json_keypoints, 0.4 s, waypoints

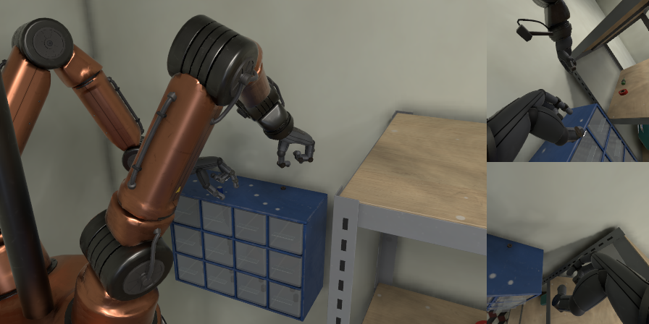R 482 -271 1393, 9 7 -99, 79 -61 3, 12, tips 14 22 91, 15 56 91, 5 36 62, -8 34 55. L 422 -131 1331, 16 -57 -80, -65 55 -52, 16, tips 13 -19 105, 13 -60 105, 5 -37 62, -8 -34 56. Camera -436 -629 1838, 81 43 -40, 46 -89 -2
{"right": {"points": [470.8, -280.0, 1511.9, 469.1, -261.5, 1392.3, 494.3, -280.9, 1393.2], "thumb": [14.4, 21.8, 90.5], "index": [14.6, 56.0, 91.1], "middle": [4.8, 36.5, 62.2], "ring": [-7.7, 33.7, 55.5]}, "left": {"points": [402.2, -62.1, 1427.6, 410.0, -120.8, 1321.7, 433.6, -140.8, 1340.7], "thumb": [12.8, -19.2, 104.8], "index": [12.9, -59.6, 105.4], "middle": [5.4, -36.6, 62.2], "ring": [-8.4, -34.1, 55.5]}}

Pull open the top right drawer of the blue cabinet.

{"right": {"points": [519.9, -238.3, 1474.3, 529.2, -214.9, 1355.9, 547.7, -241.3, 1356.5], "thumb": [14.5, 21.4, 90.6], "index": [14.5, 56.6, 91.1], "middle": [5.3, 36.5, 62.9], "ring": [-8.7, 33.7, 55.5]}, "left": {"points": [370.6, -98.3, 1324.7, 413.3, -179.9, 1245.6, 428.2, -193.5, 1276.2], "thumb": [12.9, -18.5, 105.0], "index": [12.7, -59.6, 105.7], "middle": [5.4, -37.1, 62.1], "ring": [-9.0, -34.0, 55.3]}}
